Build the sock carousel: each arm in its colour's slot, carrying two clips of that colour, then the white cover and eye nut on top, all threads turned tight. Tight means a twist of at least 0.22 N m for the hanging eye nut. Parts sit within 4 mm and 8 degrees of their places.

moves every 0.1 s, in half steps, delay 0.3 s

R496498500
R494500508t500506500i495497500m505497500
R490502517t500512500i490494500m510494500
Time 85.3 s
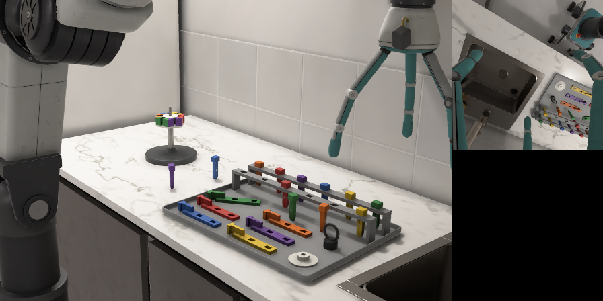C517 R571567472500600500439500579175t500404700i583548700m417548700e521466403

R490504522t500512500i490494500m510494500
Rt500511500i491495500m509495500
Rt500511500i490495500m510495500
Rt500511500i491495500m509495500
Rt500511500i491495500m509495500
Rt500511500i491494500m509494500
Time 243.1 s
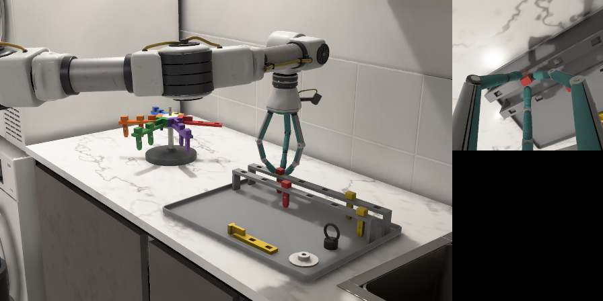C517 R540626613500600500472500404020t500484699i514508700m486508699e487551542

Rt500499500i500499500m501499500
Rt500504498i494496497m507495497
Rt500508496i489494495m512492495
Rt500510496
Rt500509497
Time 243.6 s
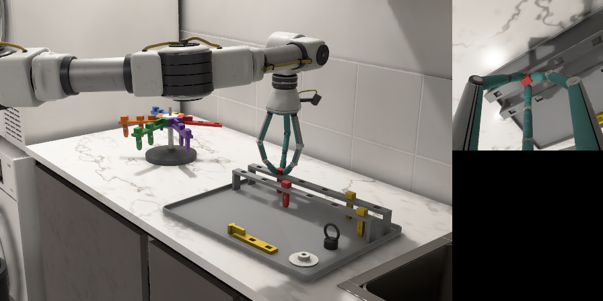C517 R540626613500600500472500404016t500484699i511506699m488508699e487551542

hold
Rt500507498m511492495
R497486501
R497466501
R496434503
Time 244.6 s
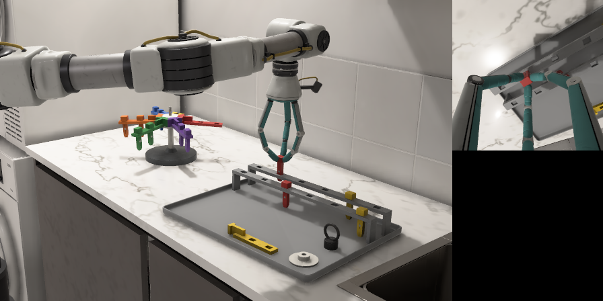C517 R540613614500600500472500404013t500486698i510506698m489507698e486547542

R431458598499472502500
R423474609499468502500
R418482614499468502500e500486573
R418484616501468503500
R418484616501466503500
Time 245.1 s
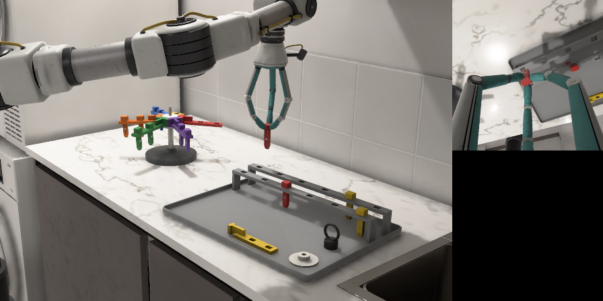C517 R530600629499600500486500401013t500486698i510505698m489507698e487541552

R418484616503466504500
R418486614503466504500
R418486614503468504500
R417484613502468501500
R416484615502466501500
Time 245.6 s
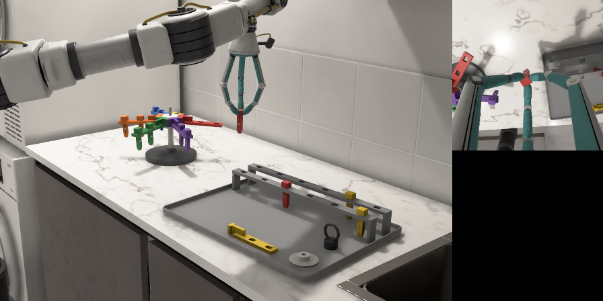C517 R513597652497600500510500400013t500486698i510505698m489507698e485539569

R419486612502468501500
R423488605504472502500
R436494587504480502500
R452504563502486501500
R470514539
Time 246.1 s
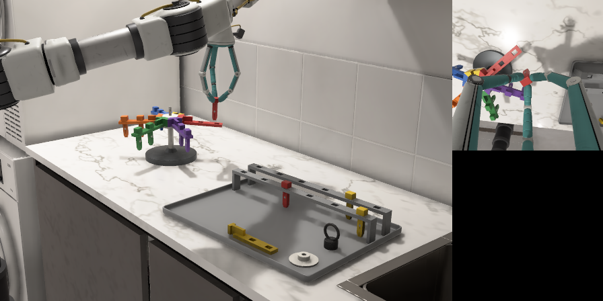C517 R497595675495600499532501405013t500486698i510505698m489507698e480537589

R482524523
R490524511
R493516505m510490495
hold
R496500500
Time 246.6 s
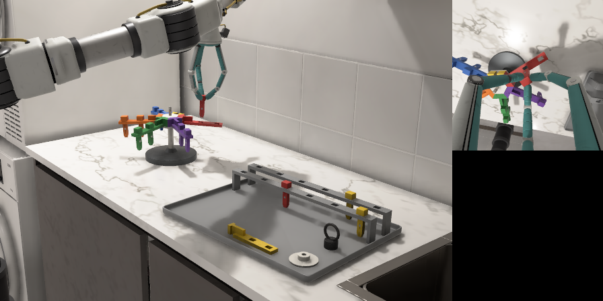C517 R490598684495600500538502407013t500486698i510505698m489507698e477539597

hold
hold
hold
Ri493495497m511492495
R497498501499496502500
R500500504495490506500
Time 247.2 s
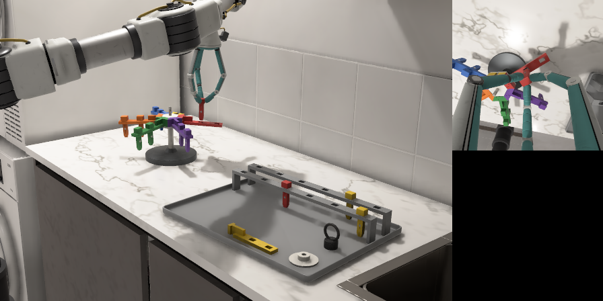C517 R490599684495600500538502407013t500485698i509505698m488506698e477540597

R500506504494486508500
R498514504
R497526501498494504500
R495538497
R495550497
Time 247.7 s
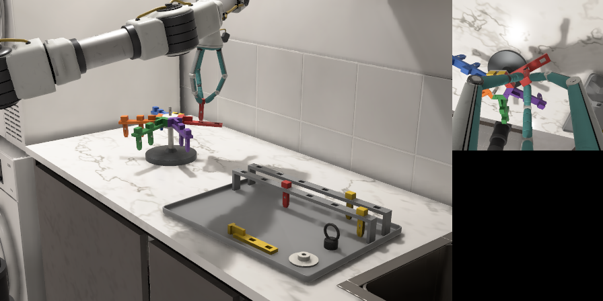C517 R490600685491600497543501410013t500485698i510505698m488506698e476541600

R494556499
R494548499
R494536499
R496518500t500504499i496498499m506496498
Rt500500499i500500501m500500501
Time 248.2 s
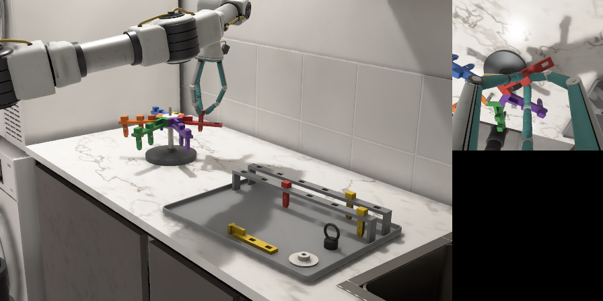C517 R490610684491600497544501410013t500485698i510505698m488506698e477546600

Rt500499500i501500500m499500500
Rt500499500i501501499m499500499
Rt500498500i502501499m498501499
Rt500498500
hold
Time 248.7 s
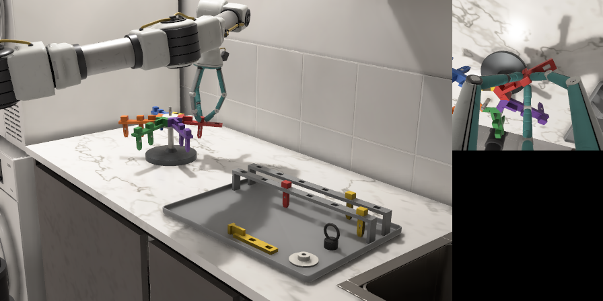C517 R489612684491600497544501410017t500483699i511506698m487507699e478547599

Ri504503501m498501501
Rt500499501i504503501m498502501
Ri504503501m498502501
Rt500499501
Rm499500500
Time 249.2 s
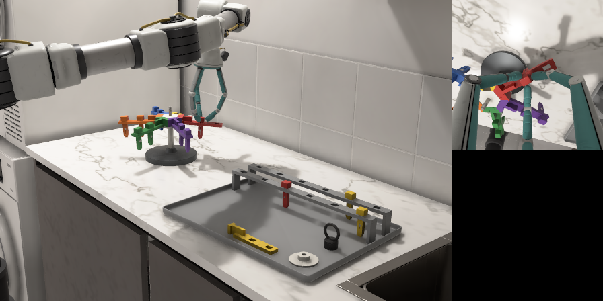C517 R489612684491600497544501410024t500481699i515508699m484509699e478547599

Rm499500500
hold
hold
hold
hold
R496500498
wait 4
R497480496t500498499i503502500m498501500
R500462491t500498499
R507452481t500498500
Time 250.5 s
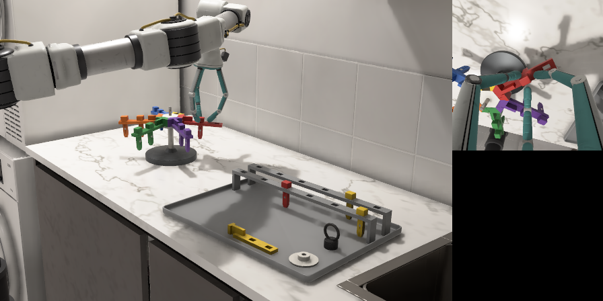C517 R489613684491600497544501410027t500480700i517510699m483510699e478547599

R514458467501498498500
R529474441501496498500e521484443
R544490413501492498500
R558502388501490498500
R564508376502488496500
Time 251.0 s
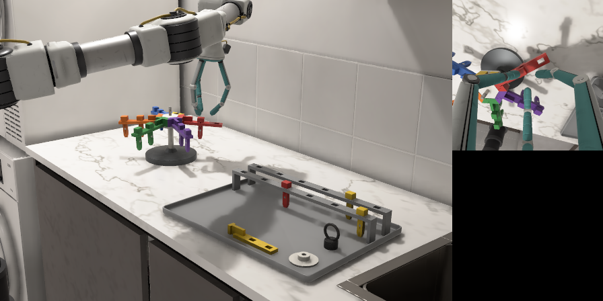C517 R492606679491600497544501410032t500477699i520512699m481511699e479544594

R567512370502488496500
R565512369502488496500
R565512369502486496500
R564514371502486496500
R566512372500486496500
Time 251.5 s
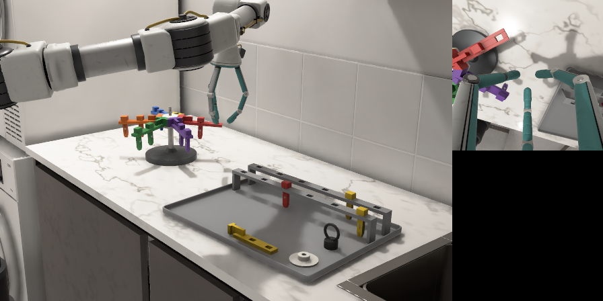C517 R506608655494600498551502414032t500477699i520512699m481511699e486544571

R566512372500486496500
R567512370500488496500e495508400
R565512369502486496500
R565512369502488496500
R566512372502486496500
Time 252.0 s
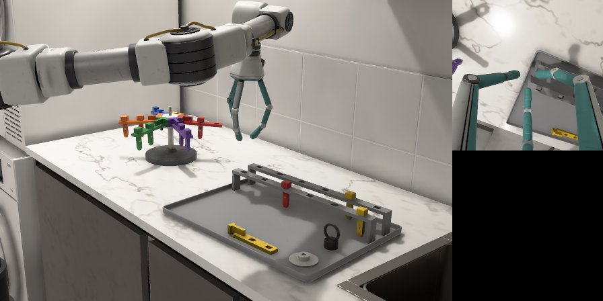C517 R521611629496600499559501420032t500477699i520512699m481511699e487547549

R565512374500488496500
R563512379500488496500
R551520398500490496500
R537528423
R523536453
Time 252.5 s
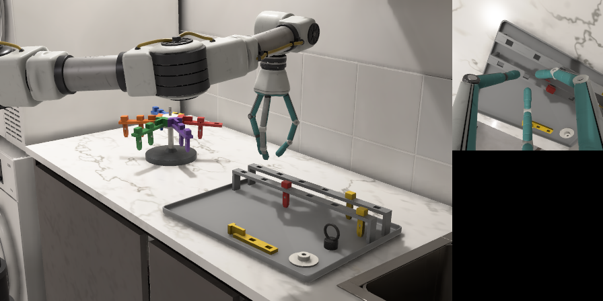C517 R535614603499600500566501425032t500478699i520512699m481511699e484549531

R510536474
R503526488
hold
hold
hold
